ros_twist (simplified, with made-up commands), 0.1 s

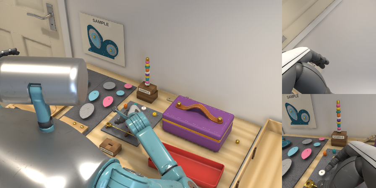R 524 77 81, 0 72 -69, 100 -1 0, 14, tips 15 26 125, 15 66 125, 6 44 74. L 323 391 347, 48 -87 10, -83 -49 -26, 96, tips 15 12 123, 21 -106 124, 4 -106 125. Base. Camera -341 -551 1026, 68 41 -61, 52 -85 0

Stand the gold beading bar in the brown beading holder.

right_twist: {linear: {x: 0.002, y: 0.020, z: -0.028}, angular: {x: -0.06, y: -0.01, z: 0.02}}
right_gripper: {position: 0.014}
right_thumb: {thumb_x: 0.000, thumb_y: 0.000, thumb_z: 0.000}
right_index: {index_x: 0.000, index_y: 0.000, index_z: 0.000}
right_middle: {middle_x: 0.000, middle_y: 0.000, middle_z: 0.000}
left_twist: {linear: {x: 0.000, y: 0.000, z: 0.000}, angular: {x: 0.00, y: 0.00, z: 0.00}}
left_gripper: {position: 0.096}
left_thumb: {thumb_x: 0.000, thumb_y: 0.000, thumb_z: 0.000}
left_index: {index_x: 0.000, index_y: 0.000, index_z: 0.000}
left_middle: {middle_x: 0.000, middle_y: 0.000, middle_z: 0.000}
cmd_vel: {linear: {x: 0.000, y: 0.000}, angular: {z: 0.00}}
